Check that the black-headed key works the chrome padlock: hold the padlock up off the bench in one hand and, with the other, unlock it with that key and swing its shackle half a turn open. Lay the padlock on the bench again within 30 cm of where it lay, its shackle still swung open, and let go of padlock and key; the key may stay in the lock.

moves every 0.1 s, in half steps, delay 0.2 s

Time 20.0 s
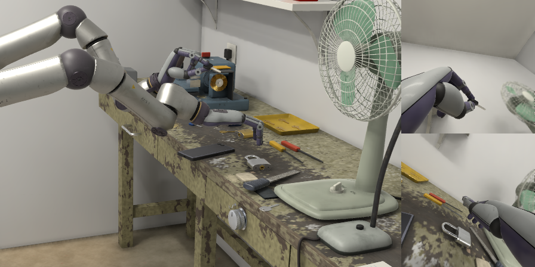C517 R533640691545589507588454514000t571605588i527598626m506603633r484597627 L504588718592498460495599484000t516458636i523443638m506468580r489472571

R544546521502496492500
R533546516502496492500
R519540508
R510530503501498496500
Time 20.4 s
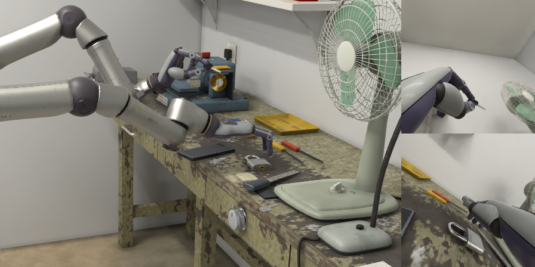C517 R541649695548587509586451517000t571605588i527598626m506602633r484596627 L504588718592498461495599484000t516458636i523443638m505468580r489472571

R503526503
R502520501501500496500
R500516500
hold
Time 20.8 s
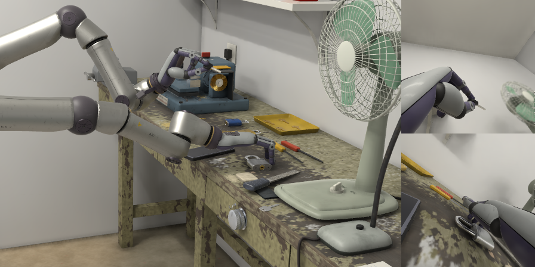C517 R542656696550586510584449518000t571605588i527598626m506602633r484596627 L504588718592498460495599484000t516458636i523443638m505468580r489472571

hold
R500500500
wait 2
R492500498499502502500
R483500495
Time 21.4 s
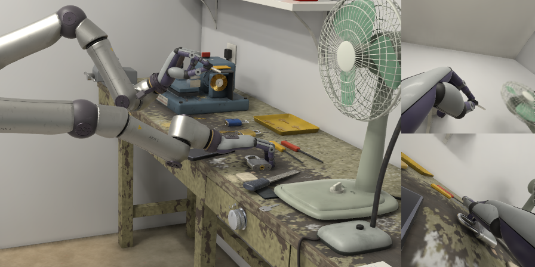C517 R542657696551586510584448517000t571605588i527598626m506602633r484596627 L504588718592498460495599484000t516458636i523443638m506468580r489472571

R475498494499504502500
R467498490499506504500
R457498489500506506500r500498500
R450498487500506506500
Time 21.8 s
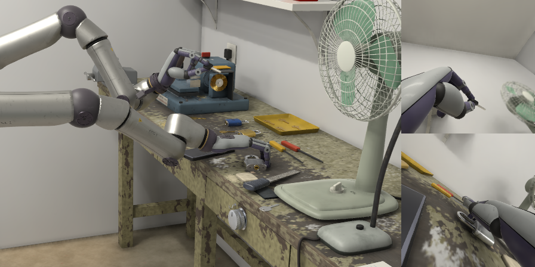C517 R538657694550586509585449515000t571605588i527598626m505603633r484597627 L504588718592498460495599484000t516458636i523443638m505468580r489472571

R450498487498506508500i500499500
R452498486498508508500r500498499
R458498487498506506500
R467498492499504504500
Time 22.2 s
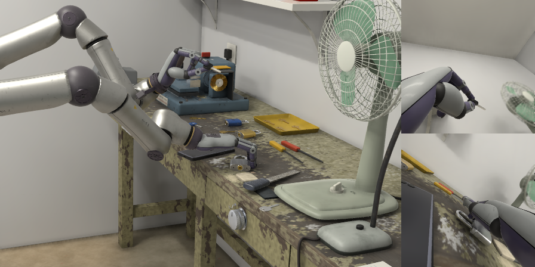C517 R528657691547588506588453511000t571605588i527599626m505603633r484597628 L504588718592498460495599484000t516458636i523443638m505468580r489472571

R475498493499504504500i500498500
R481496494499504504500
R492484498498502506500
R504466499498502508500
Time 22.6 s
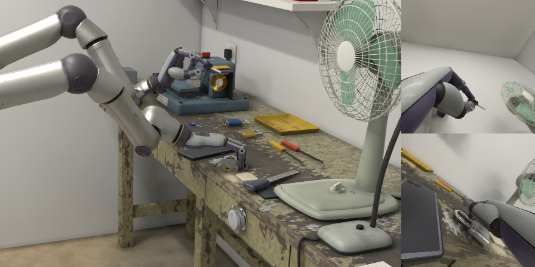C517 R521656690544589504589455508000t571605588i527598626m506602633r484596627 L504588718592498460495599484000t516458636i523443638m505468580r489472571

R513450491498508514500r500500501
R515444477498512520500i500501500r500501501
R513450458499514525500
R507462448502516530500
